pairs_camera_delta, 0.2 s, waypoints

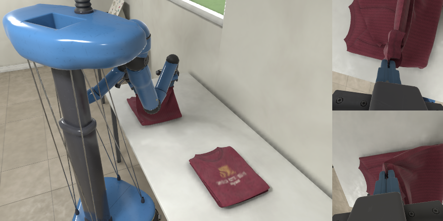R 32 -175 1765, -3 55 83, 38 78 -50, 5. L -188 -124 1683, 22 56 80, 42 69 -59, 3. Base. Camera 1050, 2 -83 -56

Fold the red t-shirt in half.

R: position x=-15 y=+6 z=+46 rotation rx=+0.0 ry=-0.3 rz=+0.1 grip=-5 | L: position x=-16 y=+9 z=+45 rotation rx=-1.4 ry=-3.1 rz=+2.7 grip=+3 | base forward=+0 left=+0 turn_left=+0.0
